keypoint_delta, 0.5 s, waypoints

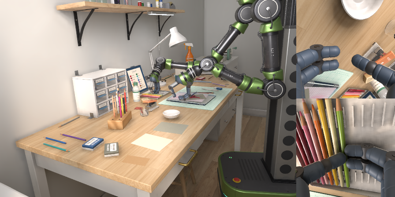R 13 442 1599, -12 97 -21, 51 24 83, 0, tips 0 -8 129, 12 7 131, -12 8 131. L 134 371 1235, -42 91 8, -91 -41 -9, 17, tips 0 17 130, 12 -16 131, -12 -17 131. Base. Camera 1188, -2 28 96, 100 6 0

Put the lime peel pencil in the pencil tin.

R500500500493497490506503510t500493500i500506500m500506500 L500500500496498499504502500t500500500i500499500m500500500 B500500500
